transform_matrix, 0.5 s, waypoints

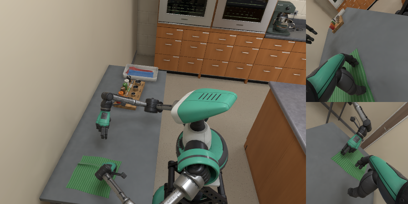R 563 -92 164, 4 1 -100, -1 100 1, 70, tips 15 4 124, 24 89 126, 6 89 125, -10 40 66, -22 39 60. L 491 110 15, 5 -1 -100, 4 100 -1, 70, tips 14 -4 125, 23 -89 126, 6 -89 125, -10 -40 66, -21 -39 59. Base. Camera 265 858 1190, 2 -78 -62, -99 -8 7
right matrix: -0.999 -0.010 0.040 0.563 -0.010 1.000 0.008 -0.092 -0.040 0.007 -0.999 0.164; gripper: 0.070; thumb: 0.015 0.004 0.124; index: 0.024 0.089 0.126; middle: 0.006 0.089 0.125; ring: -0.010 0.040 0.066; little: -0.022 0.039 0.060
left matrix: -0.998 0.042 0.049 0.491 0.041 0.999 -0.012 0.110 -0.049 -0.010 -0.999 0.015; gripper: 0.070; thumb: 0.014 -0.004 0.125; index: 0.023 -0.089 0.126; middle: 0.006 -0.089 0.125; ring: -0.010 -0.040 0.066; little: -0.021 -0.039 0.059
base: 0.000 0.000 0.000

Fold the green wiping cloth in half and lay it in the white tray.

right matrix: -0.999 -0.010 0.040 0.563 -0.010 1.000 0.007 -0.092 -0.040 0.007 -0.999 0.164; index: 0.024 0.090 0.126; middle: 0.006 0.090 0.125; little: -0.021 0.039 0.060
left matrix: -0.998 0.037 0.041 0.476 0.037 0.999 -0.010 0.109 -0.041 -0.008 -0.999 0.010; gripper: 0.056; thumb: 0.015 -0.014 0.124; index: 0.023 -0.085 0.126; middle: 0.006 -0.084 0.125; ring: -0.010 -0.040 0.063; little: -0.020 -0.039 0.056
